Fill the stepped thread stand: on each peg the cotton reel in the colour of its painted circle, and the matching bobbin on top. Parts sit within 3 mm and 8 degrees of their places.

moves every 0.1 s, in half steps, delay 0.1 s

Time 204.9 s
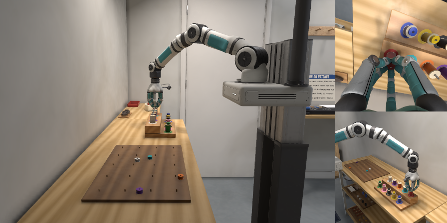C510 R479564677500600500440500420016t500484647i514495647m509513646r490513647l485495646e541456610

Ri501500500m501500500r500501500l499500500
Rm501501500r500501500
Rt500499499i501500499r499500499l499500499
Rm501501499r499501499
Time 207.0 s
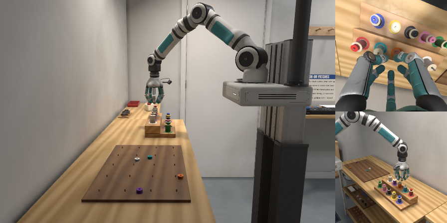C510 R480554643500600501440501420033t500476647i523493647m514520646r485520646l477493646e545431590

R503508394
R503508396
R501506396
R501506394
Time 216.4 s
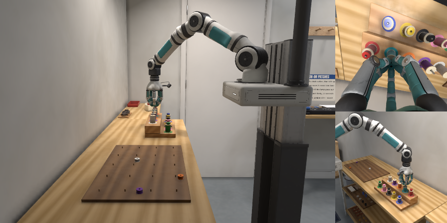C510 R479560660500600500440500420016t500485647i515495647m510513647r490514647l485495646e542443601

R504510498
R502510498
R502510498
R502508498
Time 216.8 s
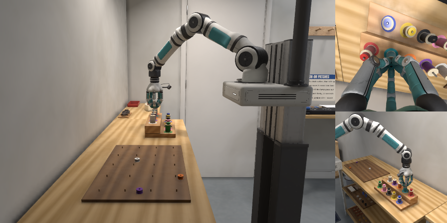C510 R479563660500600500440500420016t500485647i515495647m510513647r490514647l485495646e541444602

R502504498
R502502498
Rt500506497m494491495r508491494
hold
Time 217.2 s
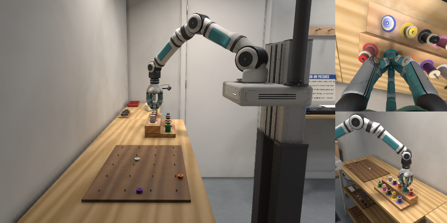C510 R479564660500600500440500420016t500485647i515495647m510513647r490514647l485495646e541445602

hold
Rt500504498i495503497m496495497r504495497l505501497
Rt500501500i499500500m500499500r500499500l501500500
Rt500499500i501500500m501500500r500501500l499500500
Rm501501500r500501500
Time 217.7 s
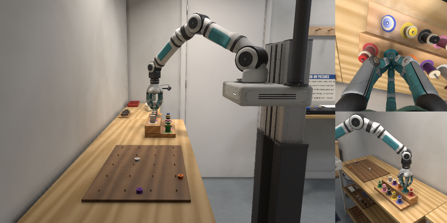C510 R479564660500600500440500420017t500484647i515495647m510514648r489514648l484495647e541445602

Rt500499499i501500499l499500499
Rm501501499r499501499
Rt500495499i505499499m503503499r497504499l496498499
Rt500492500i507498500m504506499r495507499l493497500
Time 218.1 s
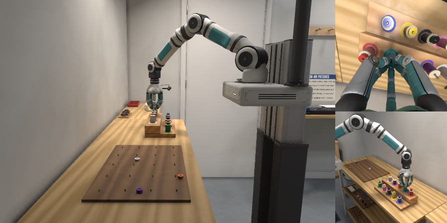C510 R479564660500600500440500420020t500483647i517495647m511515647r489516647l483495646e541445602

Rm503505500r497505500
Rr498502500l496499501
hold
hold
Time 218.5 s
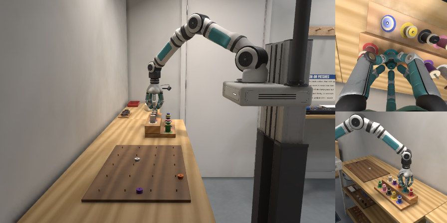C510 R479564660500600500440500420033t500476647i523493647m514520647r485520647l477493647e541445602

R502490500
R502472498
R504450490
R507434472
R511438448
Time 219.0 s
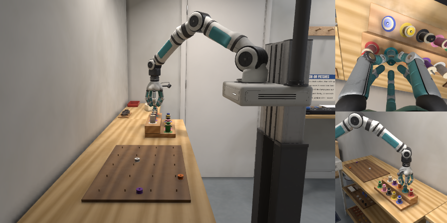C510 R479557659500600500440500420033t500475647i523493647m514520647r485520647l477493647e544438598

R512460418500502500500
R515486400
R517504396498502500500
R517514396498504500500
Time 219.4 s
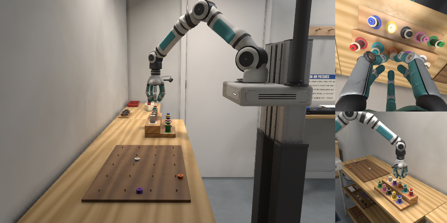C510 R482550640500600501439500421033t500475647i523493647m514520647r485520647l477493647e548427587

R517516396
R517516396500502500500
R519518395500504500500
R519518395498504500500
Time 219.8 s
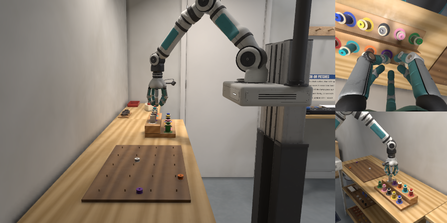C510 R486554617500600501437500422033t500475647i523493647m514520647r485520647l477493647e550420577

R517516398498504500500
R515516398500504500500
R517518396500504500500
R517518398498504500500
